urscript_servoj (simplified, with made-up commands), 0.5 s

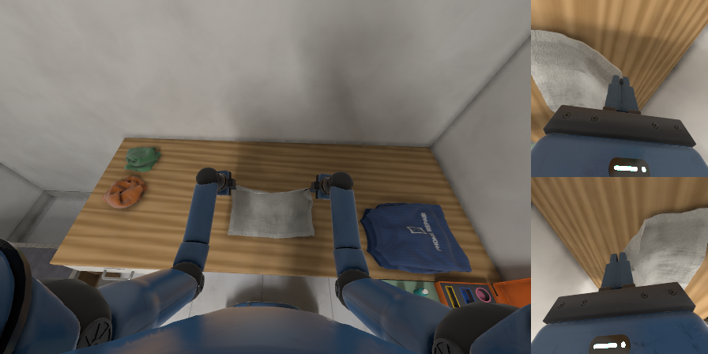R joints 1 13 85 12 -72 -93, 610 -182 968, 43 20 -88, -90 3 -43, 3. L joints 0 12 86 12 -72 -91, 608 175 968, 44 -19 -88, 90 5 44, 4. Torso joints 841. Base. Head 3 54. Camera 103 4 1757, 58 3 -81, 5 -100 0
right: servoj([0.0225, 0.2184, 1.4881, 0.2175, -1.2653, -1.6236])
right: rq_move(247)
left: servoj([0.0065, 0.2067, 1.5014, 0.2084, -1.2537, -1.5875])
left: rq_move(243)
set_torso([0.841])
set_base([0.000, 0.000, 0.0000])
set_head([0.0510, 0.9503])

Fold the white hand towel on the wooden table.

right: servoj([0.0194, 0.3625, 1.1634, 0.2356, -1.0660, -1.6648])
right: rq_move(252)
left: servoj([0.0055, 0.3526, 1.1784, 0.2201, -1.0663, -1.6311])
left: rq_move(248)
set_base([0.000, 0.000, -0.0001])
set_head([0.0495, 0.9500])
